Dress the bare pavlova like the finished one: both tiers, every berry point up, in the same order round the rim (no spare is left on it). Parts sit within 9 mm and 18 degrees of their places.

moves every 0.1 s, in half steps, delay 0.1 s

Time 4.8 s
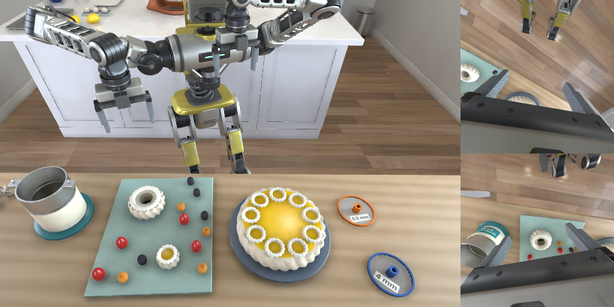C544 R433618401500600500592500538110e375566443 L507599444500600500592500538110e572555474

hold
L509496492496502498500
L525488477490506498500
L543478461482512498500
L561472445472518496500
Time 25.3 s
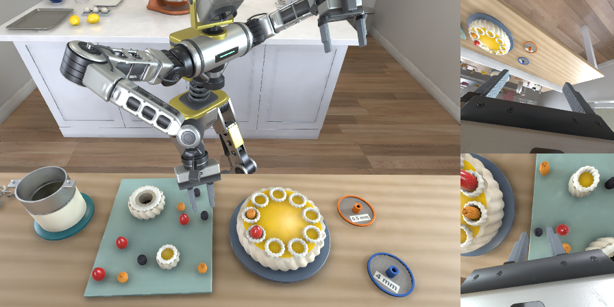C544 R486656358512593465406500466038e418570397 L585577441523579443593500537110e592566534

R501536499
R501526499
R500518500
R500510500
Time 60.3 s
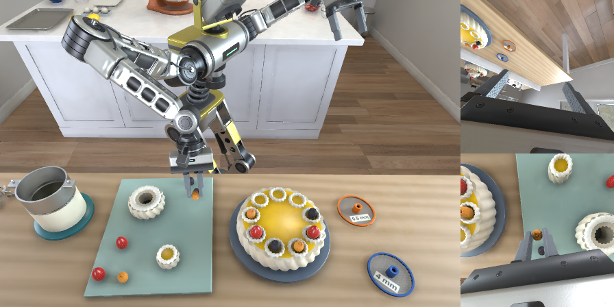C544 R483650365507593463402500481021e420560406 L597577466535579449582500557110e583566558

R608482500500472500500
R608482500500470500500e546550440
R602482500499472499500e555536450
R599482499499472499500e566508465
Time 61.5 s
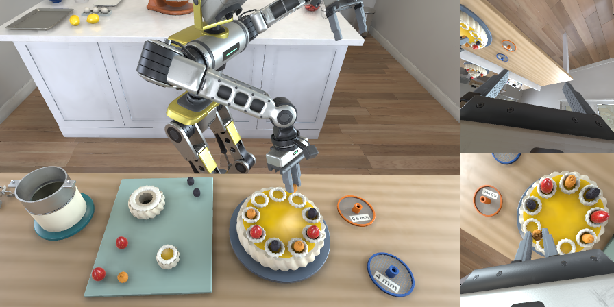C544 R548640364526593474429500430021e465565387 L597577466535579449582500557110e583566558

R521504500499496499500
hold
hold
hold
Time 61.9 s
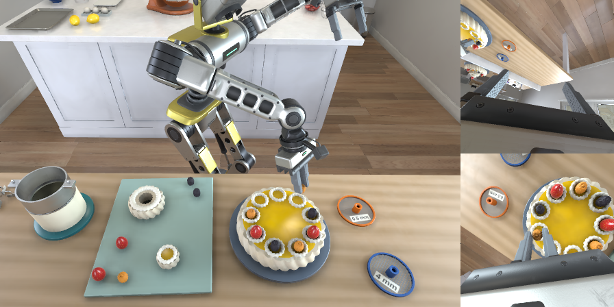C544 R552640364527593475431500428021e470565388 L597577466535579449582500557110e583566558

R501518499499500499500
R501534499
R501538499
R500534500
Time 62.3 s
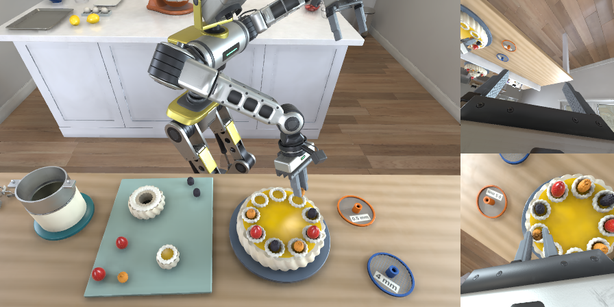C544 R553646364527593474431500428021e472566387 L597577466535579449582500557110e583566558

R500528500
R500520500
R500512500
R500508500500500500517
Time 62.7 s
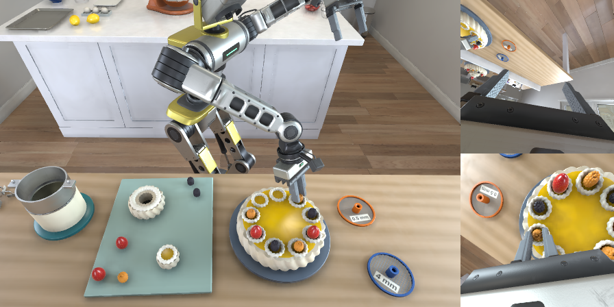C544 R553651364527593474431500428021e473568386 L597577466535579449582500557110e583566558

hold
R500500500
hold
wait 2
R500486500
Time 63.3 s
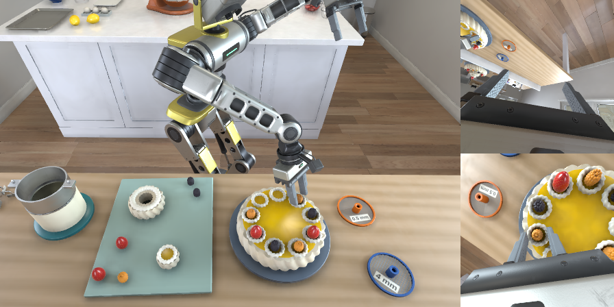C544 R553651364527593474431500428038e474568386 L597577466535579449582500557110e583566558

R497470500
R489456497501502501500
R475448493501506501500e463488501
R441462486500514500500e438494497
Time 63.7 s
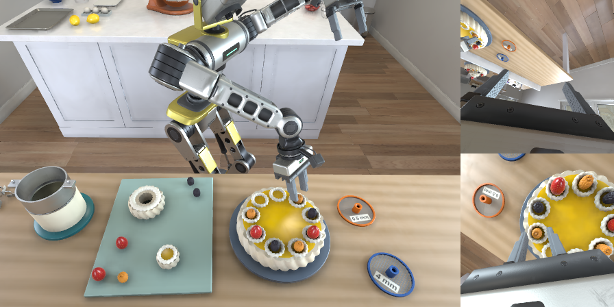C544 R551644364527593474430500429038e469565387 L597577466535579449582500557110e583566558

R409482477499520501500e415502496
R397500472500522500500
R394510472500526500500
R392512473499528501500
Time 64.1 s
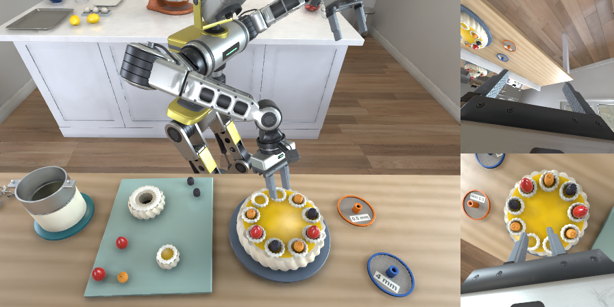C544 R534640360524593471422500438038e454567386 L597577466535579449582500557110e583566558

R392512473500528503500
R398514473501528501500e419536514
R402514475500528500500e433504528
R399512475499528501500e441484537
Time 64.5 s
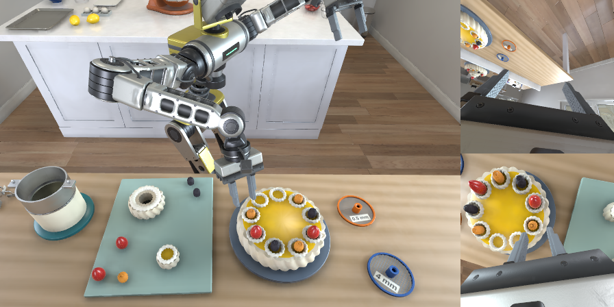C544 R509643353516593466409501458038e430575390 L597577466535579449582500557110e583566558

R392510473500530503500e450472543
R391512472501532501500
R392512473500532500500
R394512475499530501500
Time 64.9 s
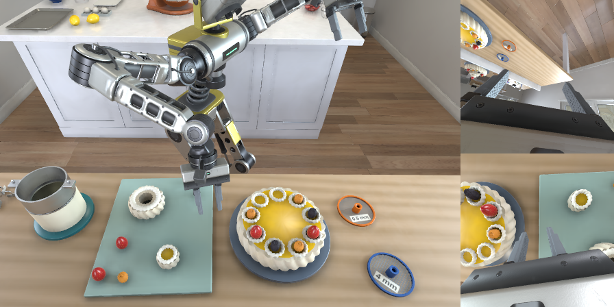C544 R485646348508593464402501480038e420568400 L597577466535579449582500557110e583566558

R391512475500530503500
R392512473501528501500
R394510475500528500500
R395510476499526501500
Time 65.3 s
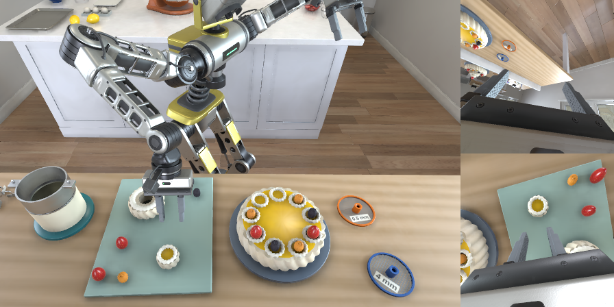C544 R461649342500593463400500502038e415563408 L597577466535579449582500557110e583566558

R397512475499524501500
R406514477501522501500
R420514480501518501500
R443512487500512500500
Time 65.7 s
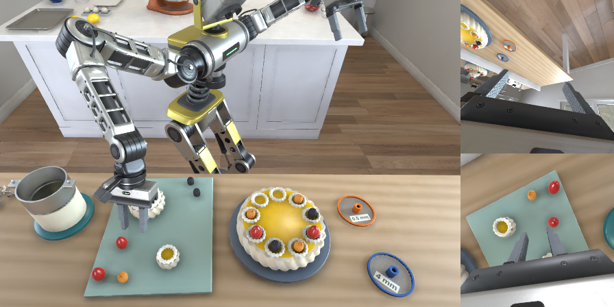C544 R440652337493593464402500520038e413563411 L597577466535579449582500557110e583566558

R464512492499508501500
R480510496
hold
R500500500
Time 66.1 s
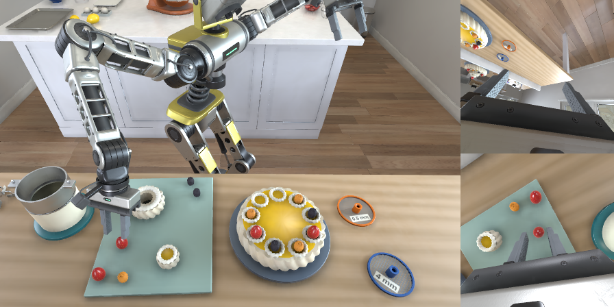C544 R433654336491593464403500524038e412564411 L597577466535579449582500557110e583566558

hold
hold
R503516500501500499500
R506534500
R506540500
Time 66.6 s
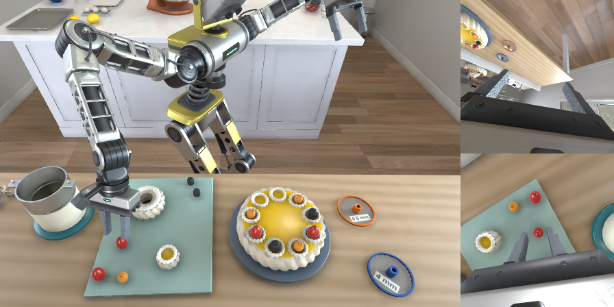C544 R433655336491593464403500524038e412564410 L597577466535579449582500557110e583566558

R503536500
R500530500
R499520499
R500512500
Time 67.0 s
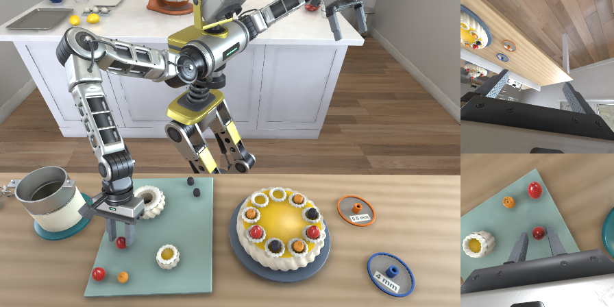C544 R433663336491593464403500524038e414567406 L597577466535579449582500557110e583566558

R500506500
hold
hold
R500500500500500500488
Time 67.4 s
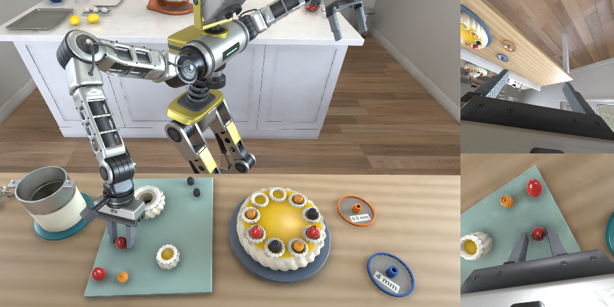C544 R433665336491593464403500524038e414568406 L597577466535579449582500557110e583566558

hold
hold
hold
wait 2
R500486500
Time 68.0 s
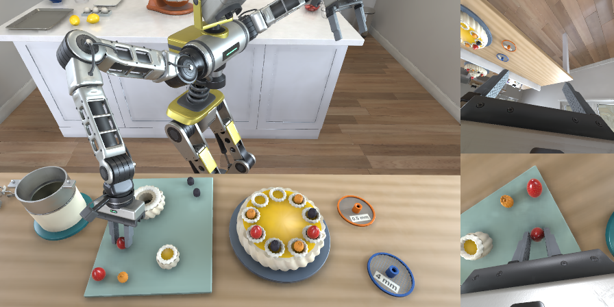C544 R433665336491593464403500524027e414568406 L597577466535579449582500557110e583566558

R501470501
R508454503497498500500
R522444507500494500500
R553448517500486500500e496486520
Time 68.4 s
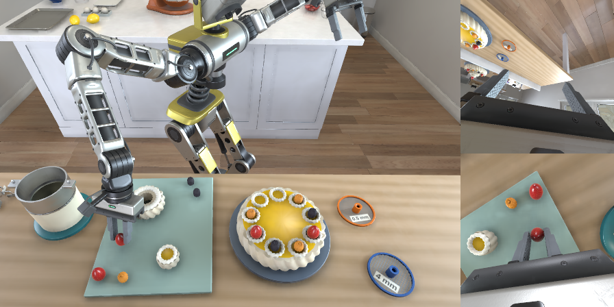C544 R435657336491593463403500523027e413564410 L597577466535579449582500557110e583566558

R584462527500480500500
R600474531500476500500
R603482531500474500500
R605488532500472500500
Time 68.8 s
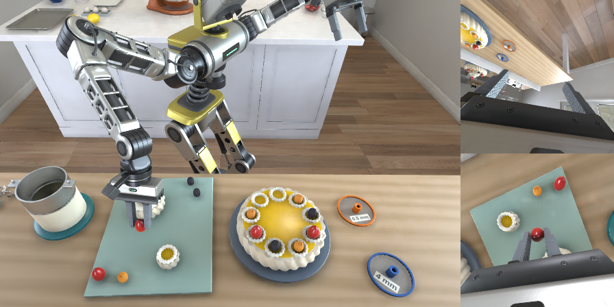C544 R451650341496593462400500510027e414562411 L597577466535579449582500557110e583566558

R603488534501470499500
R603488534501468499500
R603488534500468500500
R605486532500468500500
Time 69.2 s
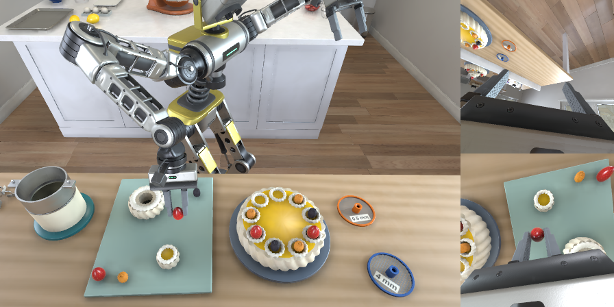C544 R474647348505593463401500487027e418564405 L597577466535579449582500557110e583566558

R605486532501468499500
R603488534501468499500
R603488534499470499500
R596488532499472499500
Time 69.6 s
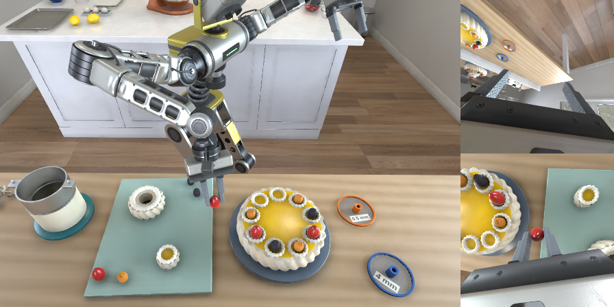C544 R497644356513593466407500463027e424571395 L597577466535579449582500557110e583566558

R586488527500476500500e553512466
R588486526501476499500e570468482
R599484532500474497500
R600486533500476497500
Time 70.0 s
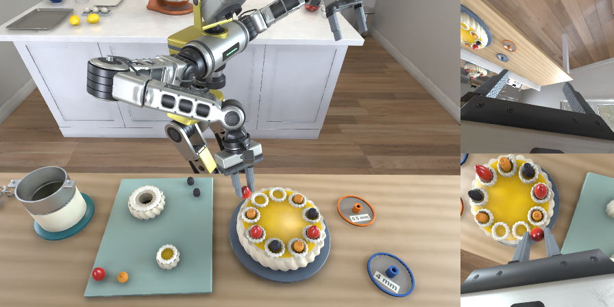C544 R517641362519593469416499446027e437573388 L597577466535579449582500557110e583566558

R588492529500480497500
R567496523499484499500
R547502517499488499500
R528504510
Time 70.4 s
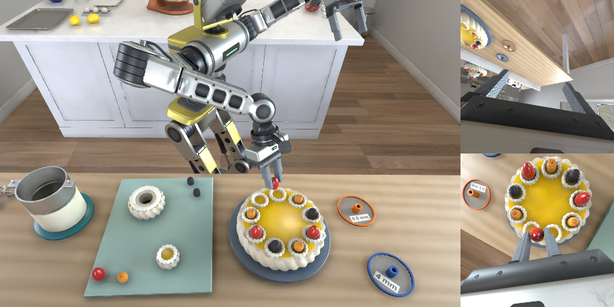C544 R535640368524593472425499434027e454565387 L597577466535579449582500557110e583566558

R511502503501498499500
hold
hold
hold
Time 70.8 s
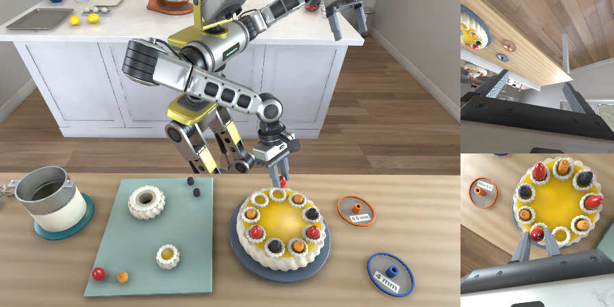C544 R539640369526593473427500432027e458564388 L597577466535579449582500557110e583566558

R499518499
R499534499
R499538499
R500534500
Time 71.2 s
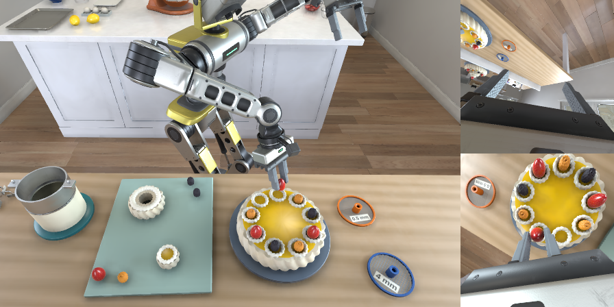C544 R539645369526593473427500432027e459566387 L597577466535579449582500557110e583566558

R500528500
R500520500
R500512500
R500506500500500500511
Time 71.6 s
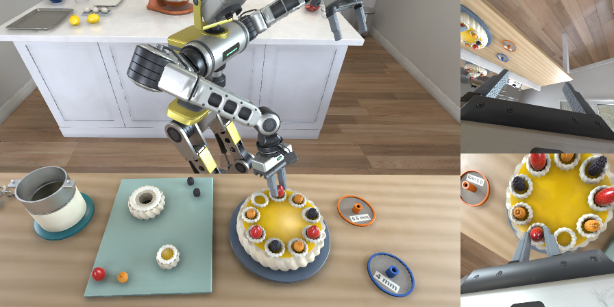C544 R539650369526593473427500432027e461567386 L597577466535579449582500557110e583566558

hold
hold
R500500500
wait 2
R500486500
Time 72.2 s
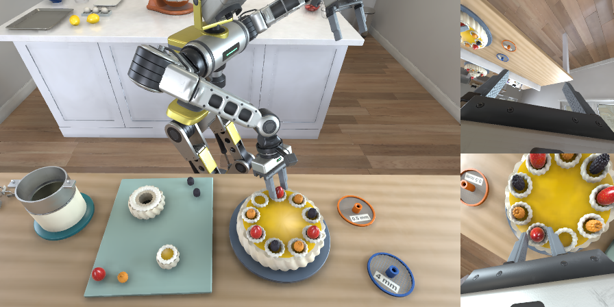C544 R539651369526593473427500432038e461567386 L597577466535579449582500557110e583566558

R499470501497498500500
R489456502
R471452504
R439470507500498500500
